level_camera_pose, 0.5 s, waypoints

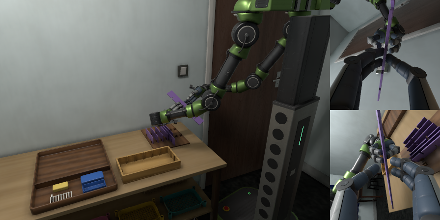R 142 553 1479, -73 31 -61, -11 82 56, 20, tips 0 -19 145, 12 18 146, -12 18 147. L 88 574 1436, 73 -30 61, -13 82 56, 0, tips 0 8 145, 12 -8 146, -12 -9 146. Base. Camera 1592, -1 39 92, 100 2 0
R535638620427531439489582556020t500500500i500500500m500500500 L522643609573470561487582556000t500500500i500500500m500500500 B500500500

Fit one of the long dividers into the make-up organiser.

R541636624427531440489582556019t500501500i500499500 Lt500482491i500516492m500513494
